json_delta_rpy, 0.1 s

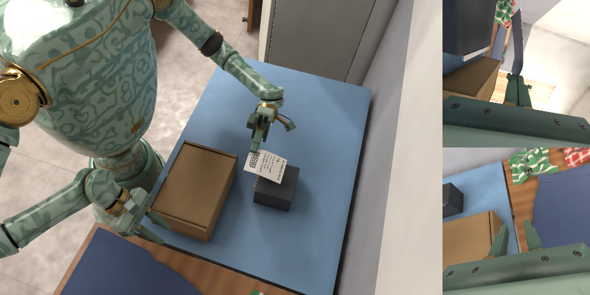R 404 -222 144, 73 12 -67, 18 -98 1, 30. L 476 119 150, 24 -97 -2, 6 0 100, 0. Base. Camera 726 -453 1063, -30 48 -83, 84 54 0

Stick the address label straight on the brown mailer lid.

{"left": {"position": {"x": -1.6, "y": -1.2, "z": 4.5}, "rotation": {"roll": 0.2, "pitch": -1.1, "yaw": -0.1}, "grip": 0.01}}
